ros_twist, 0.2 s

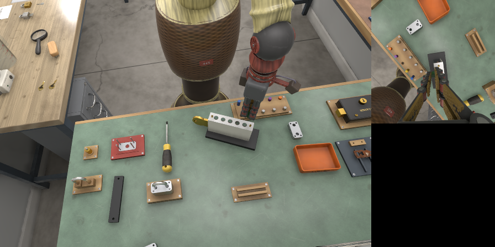R 552 71 144, -1 -1 -100, 83 -56 0, 9. Base. Camera 902 -130 753, -50 0 -87, 15 98 -9

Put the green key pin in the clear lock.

twist: {linear: {x: 0.059, y: -0.046, z: -0.019}, angular: {x: 0.02, y: 0.02, z: -0.06}}
gripper: {position: 0.000}
cmd_vel: {linear: {x: 0.000, y: 0.000}, angular: {z: 0.00}}
